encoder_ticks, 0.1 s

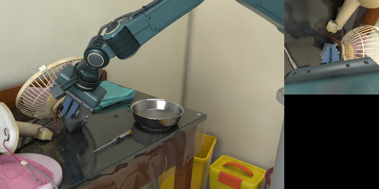R joints -17 59 70 37 30 -75, 648 36 69, 37 -44 -82, 81 -28 52, 5. Camera 537 856 426, -8 -93 -35, -100 7 4
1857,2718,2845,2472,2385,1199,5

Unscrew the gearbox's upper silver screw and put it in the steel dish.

1856,2718,2845,2473,2385,1200,7
